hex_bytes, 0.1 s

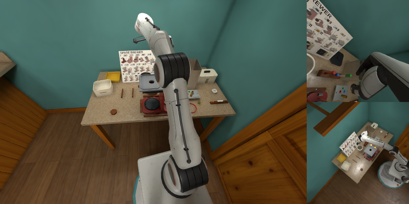R 94 443 791, 43 88 -19, 38 1 92, 21, tips 21 37 176, 22 96 178, 9 62 105, -14 57 93, -30 55 85. Base. Camera 786, 0 77 64, 100 0 0

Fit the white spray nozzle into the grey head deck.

71F8C6871836852859D81800800800800800800800800800800800800800800800800800800
